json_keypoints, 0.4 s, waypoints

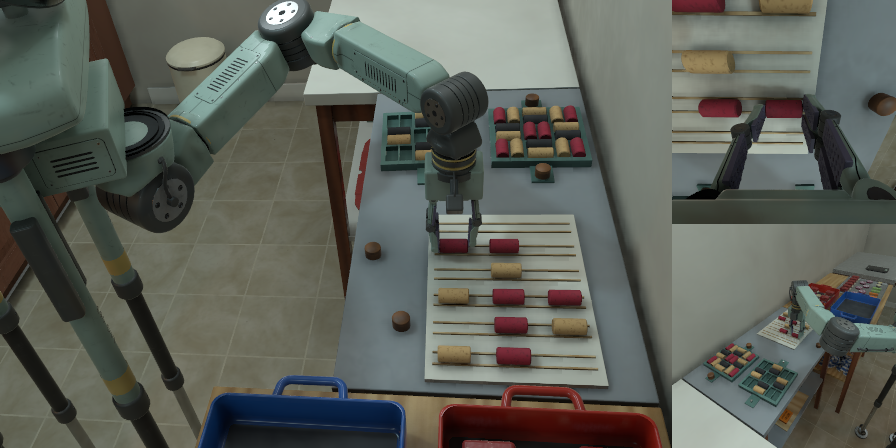R 674 -130 42, 0 0 -100, -93 36 0, 45. Base. Camera 372 -874 795, 12 74 -66, 96 -25 -11
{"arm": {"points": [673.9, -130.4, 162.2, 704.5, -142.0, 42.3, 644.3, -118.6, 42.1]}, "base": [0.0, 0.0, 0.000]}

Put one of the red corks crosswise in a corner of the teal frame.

{"arm": {"points": [673.8, -126.8, 183.4, 702.6, -135.9, 63.5, 645.9, -117.4, 63.3]}, "base": [-0.1, -0.1, 0.000]}
